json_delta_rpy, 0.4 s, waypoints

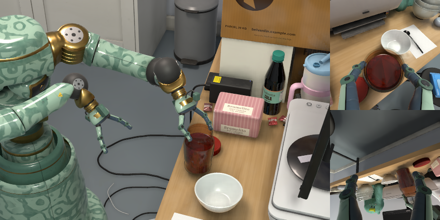R 428 141 832, 58 36 -73, -40 91 13, 83, tips 0 -50 96, 0 49 97. L 563 303 883, 71 12 -69, 17 -99 0, 57, tips 0 32 97, 0 -35 99. Camera 1425 -287 1762, -68 39 -61, 50 87 0

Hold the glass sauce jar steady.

{"right": {"position": {"x": 26.5, "y": 30.1, "z": -5.0}, "rotation": {"roll": 5.2, "pitch": -14.6, "yaw": 6.5}}, "left": {"position": {"x": -17.9, "y": -31.4, "z": -5.3}, "rotation": {"roll": 0.0, "pitch": 0.1, "yaw": 0.0}, "grip": 0.50, "thumb": {"thumb_x": 0.0, "thumb_y": -37.6, "thumb_z": -14.1}, "index": {"index_x": 0.0, "index_y": 55.8, "index_z": -33.9}}}
